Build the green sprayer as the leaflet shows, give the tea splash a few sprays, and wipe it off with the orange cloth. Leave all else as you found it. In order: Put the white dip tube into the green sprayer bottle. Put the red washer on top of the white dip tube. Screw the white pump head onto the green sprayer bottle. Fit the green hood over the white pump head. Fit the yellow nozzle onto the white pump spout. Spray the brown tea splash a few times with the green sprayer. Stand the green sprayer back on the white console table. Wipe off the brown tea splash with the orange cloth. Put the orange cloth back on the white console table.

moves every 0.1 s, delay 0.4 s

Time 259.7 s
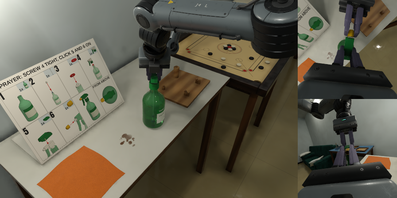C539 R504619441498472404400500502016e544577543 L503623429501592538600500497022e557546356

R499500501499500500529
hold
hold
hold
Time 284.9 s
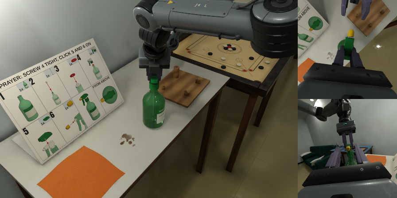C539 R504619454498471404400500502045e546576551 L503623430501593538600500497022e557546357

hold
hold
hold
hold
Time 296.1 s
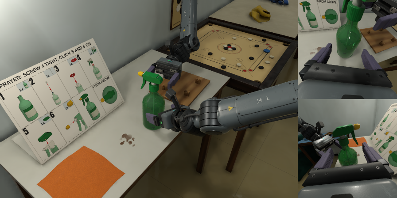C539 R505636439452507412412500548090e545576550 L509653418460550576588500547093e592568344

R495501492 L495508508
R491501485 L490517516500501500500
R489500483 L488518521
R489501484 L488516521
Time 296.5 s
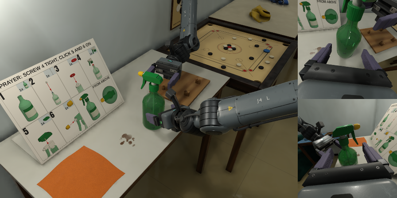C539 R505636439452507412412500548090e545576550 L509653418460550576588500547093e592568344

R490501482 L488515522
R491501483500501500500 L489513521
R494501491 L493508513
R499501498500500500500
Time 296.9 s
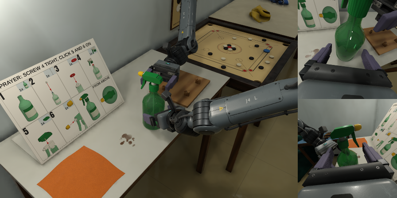C539 R501636433452507412412500548090e544577544 L505660425460550577589500546093e586573353

hold
R500500499
hold
hold
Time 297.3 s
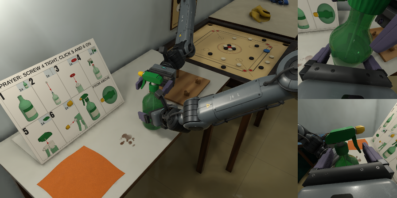C539 R498636428452507413413500549090e544578540 L501664432460550577589500546093e582575360

hold
hold
hold
hold
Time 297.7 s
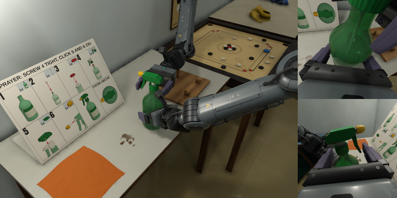C539 R498636428452507413412500548090e544578539 L501664432460550577589500546093e582575360

hold
hold
R500500500500500500495 L500500500500500500495
hold
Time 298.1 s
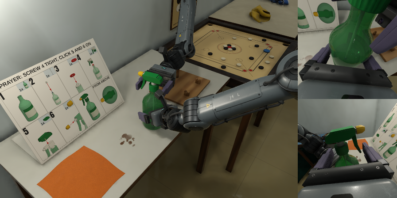C539 R498636427452507413412500548090e544578539 L501664432460550577589500546093e582575360

hold
hold
R500500500500500500495 L500500500500500500495
hold
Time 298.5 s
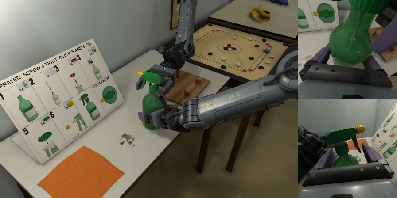C539 R498636428452507413412500548090e544578539 L501664432460550577589500546093e582575360

R500500500500500500495 L500500500500500500495
hold
R501500500500500500495 L500500500500500500495
hold
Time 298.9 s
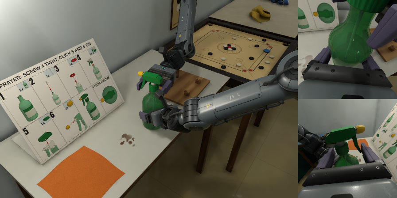C539 R498636428452507413412500548081e544578539 L501664432460550577589500546086e582575360

R502500500500500500497
hold
R502497499 L499497500
R502490499 L499489500
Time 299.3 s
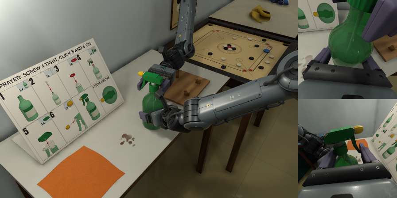C539 R498636428452507413413500549072e544578539 L501664432460550577589501546086e582575360

R504484498499499498500 L502483498500499498500
R509486494497497494500 L512484492498497494500
R516492489496495490500 L522490486496495490500
R521500485495494488500 L529496481496494488500
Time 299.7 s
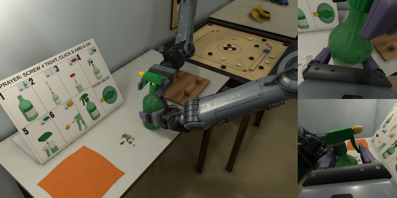C539 R498636428451507413413500549069e544578540 L502664432460550577589501546086e582575359

R521504484494494487500 L531499480496494487500
R521507483495494487500 L532501479496494486500
R522509482496494487500 L531503479496494486500
R522512482496494486500 L531503479496494486500
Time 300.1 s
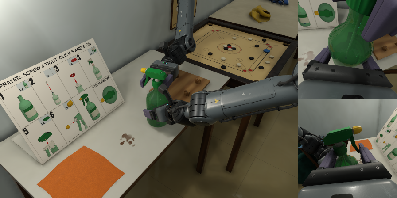C539 R503630424457508410411511544070e542576542 L509659428462558572586494550086e590570348

R522514480496493486500e504507483 L532505478496493486500
R523516479496493486500e505508480 L532507478497493486500
R523518478497494486500 L532508478497494486500
R524520477497494486500 L532510477497494486500
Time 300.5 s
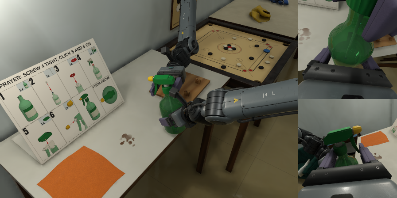C539 R512634417466509406412532535070e544579538 L523660419469570564579481559086e597566340

R524522477498494486500 L532512477498494486500
R525523476498494486500 L532513477498494487500
R521520480499495489500 L525511481499494489500
R512511489500497494500 L513505490499496494500
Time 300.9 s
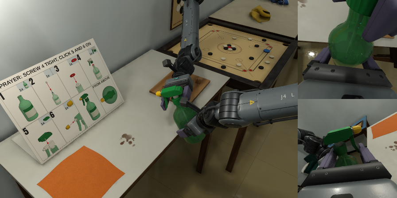C539 R521640409476509403417550525070e546582531 L536664410477578558569470566086e602563336

R503503498500499498500
R499501502
hold
hold
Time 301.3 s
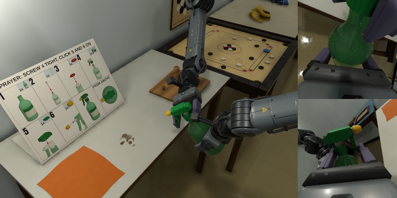C539 R531649399486509401426566516070e553586519 L550670401488583555556460572086e606561334

hold
hold
hold
hold
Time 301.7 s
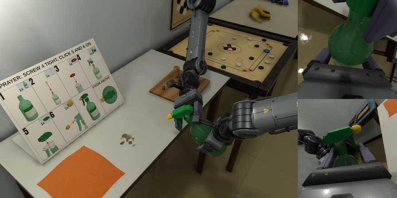C539 R531649398488509401427567515070e554587518 L551670401489584554555460573086e606561334

hold
hold
hold
hold
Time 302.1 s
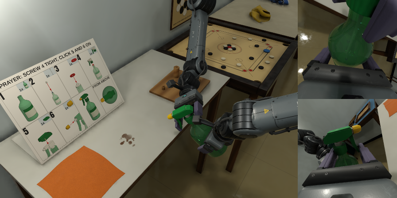C539 R531649398488509401427567515070e554587518 L551670401489584554555460573086e606561334

hold
hold
hold
hold
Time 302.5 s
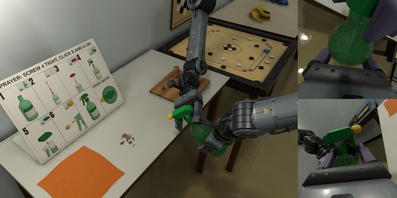C539 R531649398488509401427567515070e554587518 L551670401489584554555460573086e606561334

hold
hold
hold
hold
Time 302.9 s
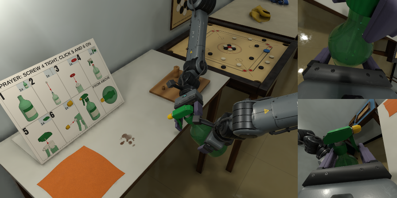C539 R531649398488509401427567515070e554587518 L551670401489584554555460573086e606561334

hold
hold
hold
hold
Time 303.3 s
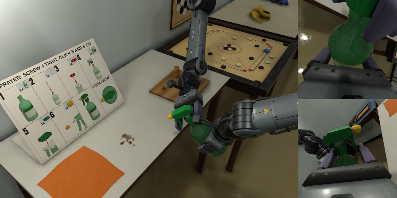C539 R531649398488509401427567515070e554587518 L551670401489584554555460573086e606561334

hold
hold
hold
hold
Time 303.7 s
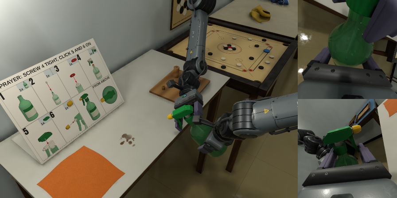C539 R531649398488509401427567515070e554587518 L551670401489584554555460573086e606561334

hold
hold
hold
hold
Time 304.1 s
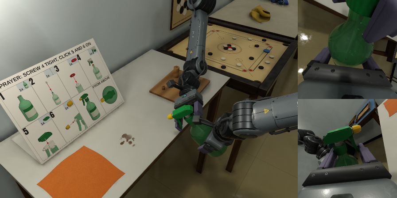C539 R531649398488509401427567515070e554587518 L551670401489584554555460573086e606561334

R500500500500500500490
R500500500500500500490
R500500500501500500490
hold
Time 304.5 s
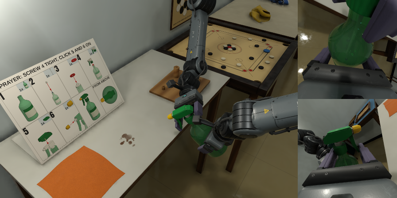C539 R531649398488509401427567515070e554587518 L551670401489584554555460573086e606561334

R500501500500500500500
hold
hold
R500500501 L497498500501500500500
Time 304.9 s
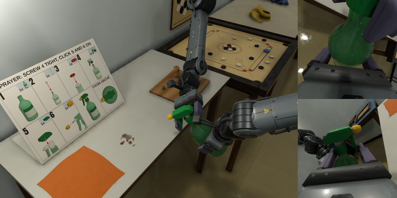C539 R531649398488510401427567515070e553586518 L551670401489584554555460573086e606561334

R499501501501500501490
R500501501500500501490
R500501501500500500490
hold
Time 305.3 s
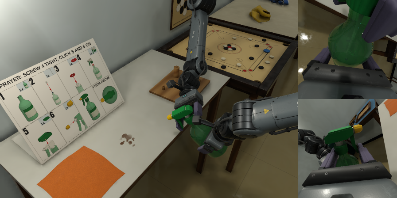C539 R531649398488509401428567515063e554587518 L551670400489584554554460574086e606561334

R499500500501500501490
R499501500
hold
hold
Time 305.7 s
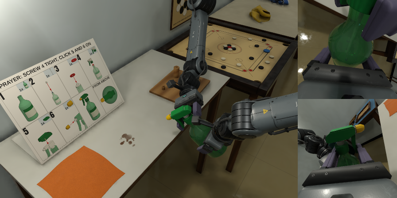C539 R532649398488509401428567515057e554587518 L551670400489583554554459573086e606561334

L500498500
hold
hold
hold
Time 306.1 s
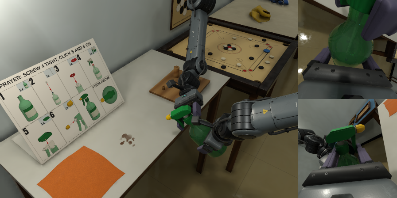C539 R531649398488509401427567515056e553587518 L551670401489583554554459573086e606561334

R498501501500501501490
hold
R498502501
R498502500501500502521
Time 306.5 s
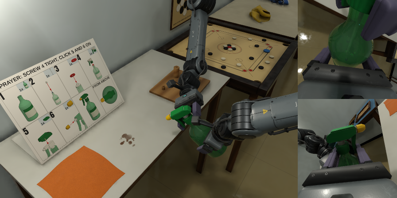C539 R532649398488509401428568515053e553586518 L551670401489583554554459574086e606561334

hold
hold
R499501501500500501500
R500499499
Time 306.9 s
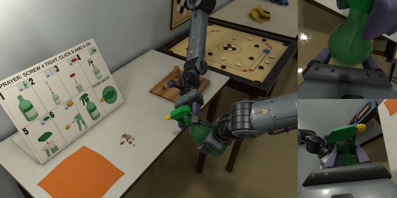C539 R532649398488509401428568515051e553587518 L551670401489583554554459574086e606561334

hold
hold
hold
hold
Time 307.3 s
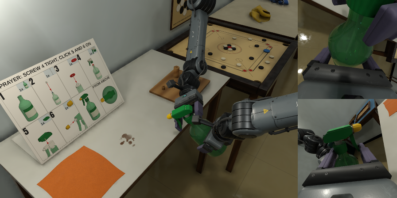C539 R531650398488509401427567515072e553587518 L551670401489583554555459573086e606561334

hold
hold
R500500500500500500474
hold
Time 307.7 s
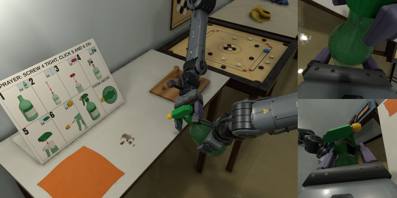C539 R531650398488509401427567515072e553587518 L551670401489583554555460573086e606561334

hold
hold
hold
hold
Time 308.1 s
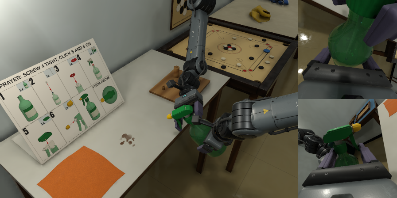C539 R531650398488509401427567515072e553587518 L551670401489583554555460573086e606561334

hold
hold
hold
hold
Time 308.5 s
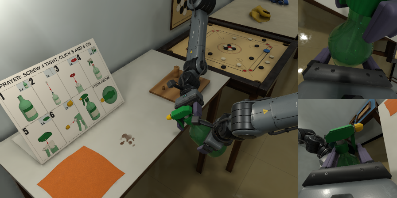C539 R532649398488509401428567515053e554587518 L550670400489583554554459574086e606561334

R498502500501501501490
hold
R498501501501500501519
R497502501
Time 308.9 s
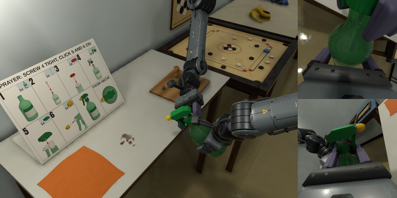C539 R532649398488509401428567515053e554587518 L550670400489583554554459574086e606561334

hold
R498502501501501501500
R498502501
hold
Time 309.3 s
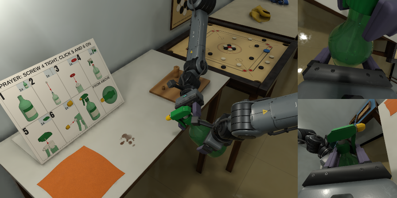C539 R532649398488509401428568515051e553587518 L550670401489583554554459574086e606561334

hold
hold
hold
hold
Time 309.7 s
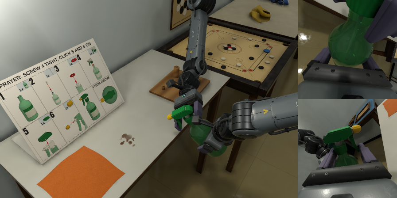C539 R531650398488509401427567516072e553587518 L551670401489583554555459573086e606561334

hold
R500500500500500500474
hold
hold
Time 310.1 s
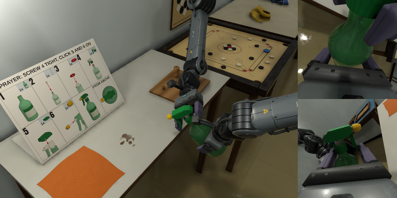C539 R531650398487510401427567516072e553587518 L551670401489583554555460573086e606561334

hold
R498501500
hold
hold
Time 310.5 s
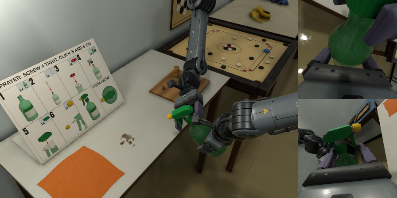C539 R531650398487510401427567516069e553587518 L551670401489583554555460573086e606561334

hold
R498502500501500501490
hold
hold
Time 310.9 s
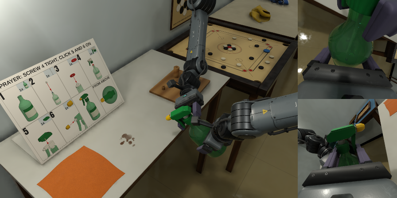C539 R532649398488509401428568515053e553587518 L550670400489583554554459574086e605561334

hold
hold
hold
R492490512501501508521 L491490512501502508500
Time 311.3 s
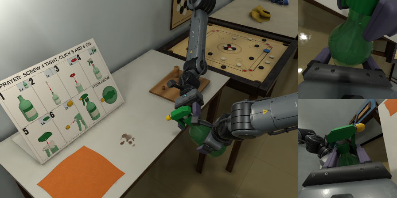C539 R532649398488509401428568515051e553587518 L550670400489583554554459574086e606561334

R486479523502502515500 L480483523502502514500
R483476529503502517500 L475481530503503517500
R484478528503502517500 L476482529503503517500
R486480525503502517500 L478484526502503517500
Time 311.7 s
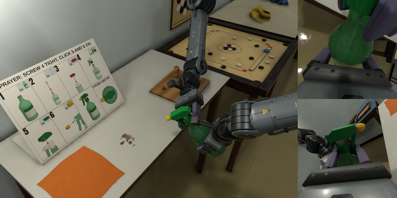C539 R532649398488509401427567515051e552586521 L550670401488583554554460574086e606561334

R492481523502501516500 L475487525502501517500
R490484525502501516500 L476490527503501516500
R490487525502501516500 L476492527503501516500
R491490523502501516500 L477494526503501515500
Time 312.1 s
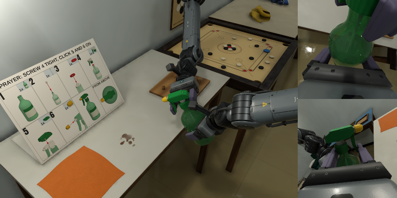C539 R525638410483510402414547520072e544579535 L539663413470576558565472571086e607564336

R491492523502502516500 L478495525503502515500
R492496523502502515500 L478498524503502515500
R492502521502501513500e499495509 L480503522502501514500
R495509513499501507500e503503500 L489510513499500507500
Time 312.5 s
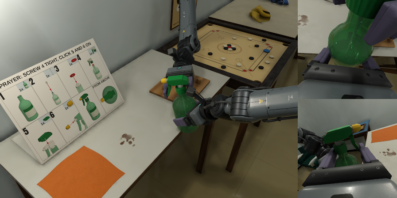C539 R522633420479509403406526522072e541575543 L530659423456566560571485569086e606568340

R497515506497501501500 L498515503497500500500
R500514500 L501513497
R500509499499500499500 L501509498
R499505500
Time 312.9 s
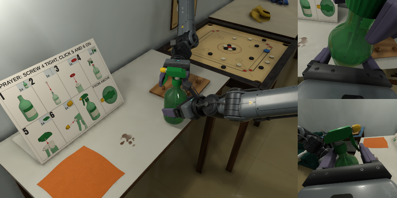C539 R518631430475506403403503525072e540572548 L520660435443552564575500567086e603577350

hold
hold
hold
R501500500
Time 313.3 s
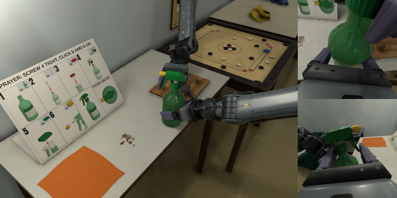C539 R517637431474504403403504526072e543576546 L520665435444554563575500567086e602578351

hold
hold
hold
hold
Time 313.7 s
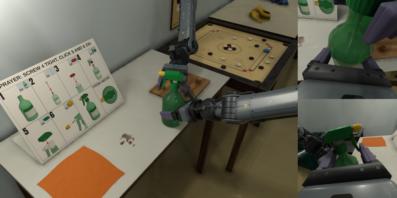C539 R517637431474504403403504526072e543576546 L520665435444554563575500567086e602578351

hold
hold
hold
hold
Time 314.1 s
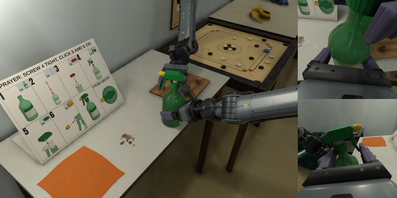C539 R517637431475504403403504526072e543576546 L520665435444554563575500566086e602578351

hold
hold
hold
hold
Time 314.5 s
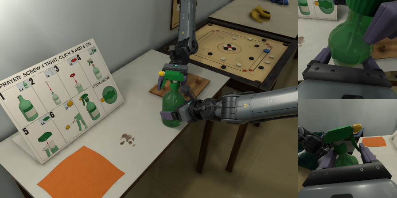C539 R517637431475504403403504526072e543576546 L520665435444554563575500566086e602578351

hold
hold
hold
hold
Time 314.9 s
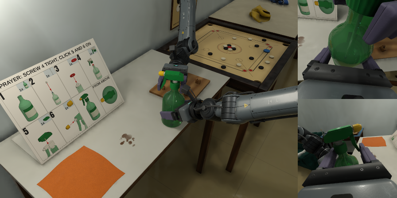C539 R517637431475504403403504526072e543576546 L520665435444554563575500566086e602578351

hold
hold
hold
hold
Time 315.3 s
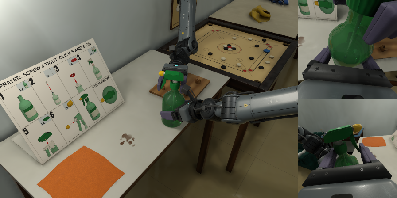C539 R517637431475504403403504526072e543576546 L520665435444554563575500566086e602578351

hold
hold
hold
hold
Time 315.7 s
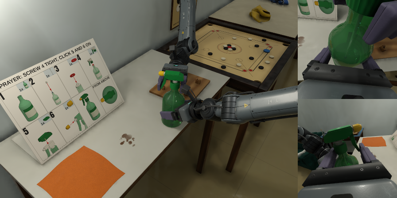C539 R517637431475504403403504526072e543576546 L520665435444554563575500566086e602578351

hold
hold
hold
hold
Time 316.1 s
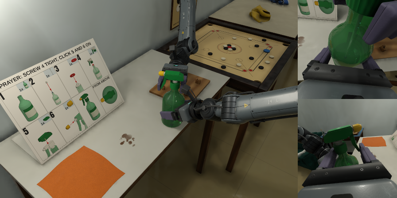C539 R517637431475504403403504526072e543576546 L520665435444554563575500566086e602578351

hold
hold
hold
hold
